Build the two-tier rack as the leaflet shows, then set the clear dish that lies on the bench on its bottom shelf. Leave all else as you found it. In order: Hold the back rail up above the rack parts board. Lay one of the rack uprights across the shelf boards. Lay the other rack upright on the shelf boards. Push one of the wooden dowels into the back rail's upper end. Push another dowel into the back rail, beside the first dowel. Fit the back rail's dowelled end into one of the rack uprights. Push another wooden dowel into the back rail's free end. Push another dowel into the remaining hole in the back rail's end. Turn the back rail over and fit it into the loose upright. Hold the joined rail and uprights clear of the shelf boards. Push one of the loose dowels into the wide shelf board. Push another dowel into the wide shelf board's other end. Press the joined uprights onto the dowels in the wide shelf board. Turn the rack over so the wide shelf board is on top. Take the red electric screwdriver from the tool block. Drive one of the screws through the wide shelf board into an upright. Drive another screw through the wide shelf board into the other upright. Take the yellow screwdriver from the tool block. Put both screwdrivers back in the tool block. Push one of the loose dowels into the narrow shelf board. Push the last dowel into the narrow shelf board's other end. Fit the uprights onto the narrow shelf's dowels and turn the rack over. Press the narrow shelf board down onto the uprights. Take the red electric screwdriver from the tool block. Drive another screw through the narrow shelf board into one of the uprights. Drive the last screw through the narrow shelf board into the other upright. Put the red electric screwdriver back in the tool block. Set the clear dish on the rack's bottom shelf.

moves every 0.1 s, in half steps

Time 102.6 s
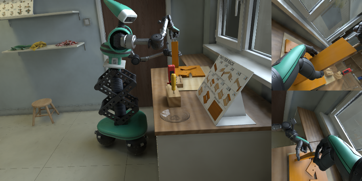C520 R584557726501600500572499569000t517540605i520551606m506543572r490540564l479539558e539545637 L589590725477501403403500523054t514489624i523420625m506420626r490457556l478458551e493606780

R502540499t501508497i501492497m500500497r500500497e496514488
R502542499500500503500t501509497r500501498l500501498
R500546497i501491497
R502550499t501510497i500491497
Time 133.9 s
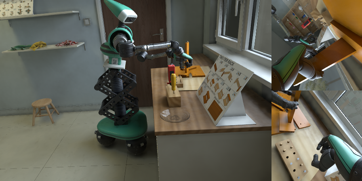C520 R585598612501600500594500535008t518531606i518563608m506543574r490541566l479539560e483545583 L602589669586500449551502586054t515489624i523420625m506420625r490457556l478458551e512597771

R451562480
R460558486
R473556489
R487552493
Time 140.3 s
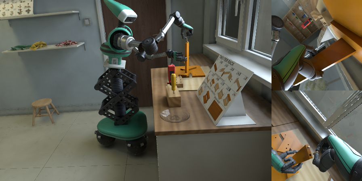C520 R602550665507600502595493530000t517535606i519554608m507544568r490541561l479540555e523547606 L602589669586500449551502586054t514489624i523420625m505420625r490457556l478458551e512597770

hold
hold
R495508504501500504500
R491516508502500509500
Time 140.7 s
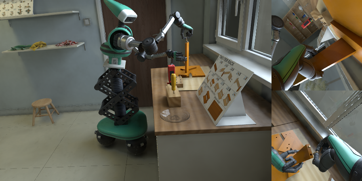C520 R601551666505600503595495530000t518535606i519554608m507544568r490541561l479540555e523547606 L602589669586500449551502586054t514489624i523420625m505420625r490457556l478458551e512597770

hold
hold
R502502499501500502500
hold
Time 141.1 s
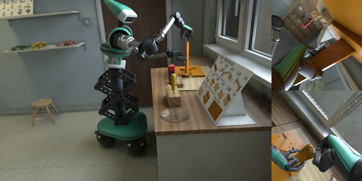C520 R601552666502600504595497530000t518535606i519554608m507544568r490541561l479540555e523548607 L602589669586500449551502586054t514489624i523420625m505420625r490457556l478458551e512597770

hold
hold
hold
Lt506469494i499516497m501515496
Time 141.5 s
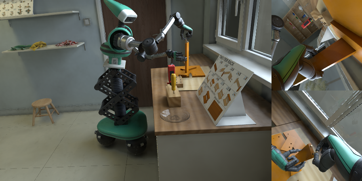C520 R601552666502600504595497530000t518535606i519554608m507544568r490541561l479540555e523548607 L602589669586500449551502586054t514489624i523420625m505420625r490457556l478458551e512597770

hold
hold
hold
hold
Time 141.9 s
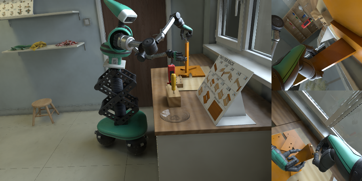C520 R601552666502600504595497530000t518535606i519554608m507544568r490541561l479540555e523548607 L602589669586500449551502586054t514489624i523420625m506420625r490457556l478458551e512597770

hold
hold
hold
hold
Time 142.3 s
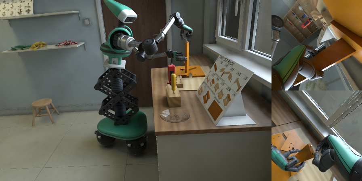C520 R601552666502600504595497530000t518535606i519554608m507544568r490541561l479540555e523548607 L602589669586500449551502586054t514489624i523420625m506420625r490457556l478458551e512597770

hold
hold
hold
hold
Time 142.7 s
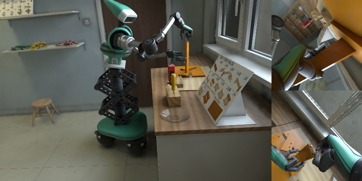C520 R601552666502600504595497530000t518535606i519554608m507544568r490541561l479540555e523548607 L602589669586500449551502586054t514489624i523420625m506420625r490457556l478458551e512597770

hold
hold
hold
Lt507469494
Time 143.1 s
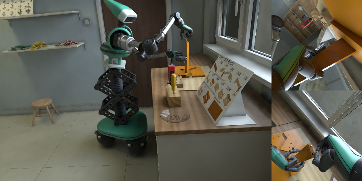C520 R601552666502600504595497530000t518535606i519554608m507544568r490541561l479540555e523548607 L602589669586500449551502586054t514489624i523420625m506420625r490457556l478458551e512597770

hold
hold
hold
hold
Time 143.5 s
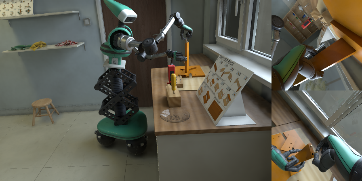C520 R601552666502600504595497530000t518535606i519554608m507544568r490541561l479540555e523548607 L602589669586500449551502586054t515489624i523420625m506420625r490457556l478458551e512597770

hold
hold
hold
hold
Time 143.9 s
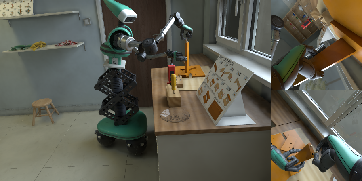C520 R601552666502600504595497530000t518535606i519554608m507544568r490541561l479540555e523548607 L602589669586500448552502586054t515489624i523420625m506420625r490457556l478458551e512597770

hold
hold
hold
hold
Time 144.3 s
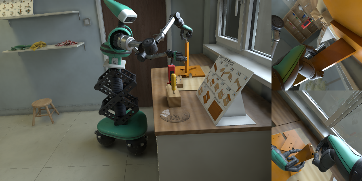C520 R601552666502600504595497530000t518535606i519554608m507544568r490541561l479540555e523548607 L602589669586500449551502586054t515489624i523420625m506420625r490457556l478458551e512597770

hold
R503504500
R503508500
R504510499
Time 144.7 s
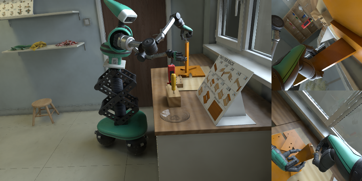C520 R601553666502600504595497530000t518535606i519554608m507544568r490541561l479540555e523548607 L602589669586500449551502586054t515489624i523420625m506420625r490457556l478458551e512597770

R504510499
R506508498
R506508498e496496495
R503510497
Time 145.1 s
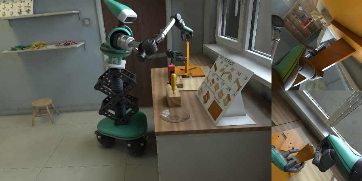C520 R602554666502600504595497530000t518535605i519554608m507544568r490541561l479540555e523548606 L602589669586500449551502586054t515489624i523420625m506420625r490457556l478458551e512597770

R500510500
hold
hold
Rt500501500i500499500
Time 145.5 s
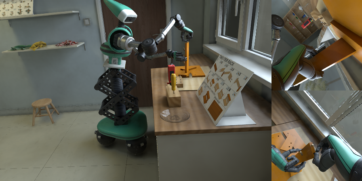C520 R602556666502600504595497530000t518537605i519552607m507543568r490541561l479540555e523549606 L602589669586500449551502586054t515489624i523420625m506420625r490457556l478458551e512597770

R502500499t500501502i500499501m500500506r500499505l500499504
Rt499503502i500498501
Rt499504501
Rt500505500i500499500
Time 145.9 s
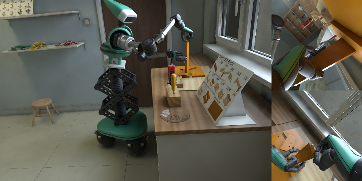C520 R602556666502600504595497530000t517539607i519552608m507543574r490540566l478539559e523549606 L602589669586500449551502586054t515489624i523420625m506420625r490457556l478458551e512597770

Rt500501499i500498499 L502500499500500500500
Rt501502498i501497498m500500498r500500498l501500498
Rm500500497r500500497
Rm500500497l500500497 L500502500
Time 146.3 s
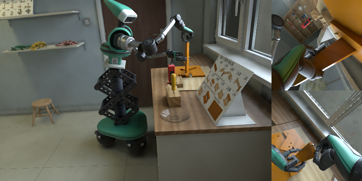C520 R602556666502600504595497530000t518540606i520551608m507543572r491540563l479539557e523549606 L602588669586500449551502586054t516489624i523420625m506420625r490457556l478458551e512597770

Rm500500497r500500498
Rm500500497r499501498l500501498
hold
hold
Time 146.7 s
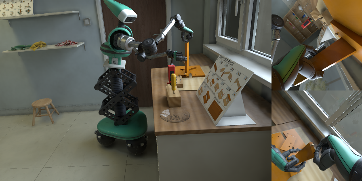C520 R602556666502600504595497530000t518540606i520551608m507543569r490541561l479540555e523549606 L602588669586500449551502586054t516489624i524420625m506420625r490457556l478458551e512597770

Rr500500499
hold
Rt500502499
hold
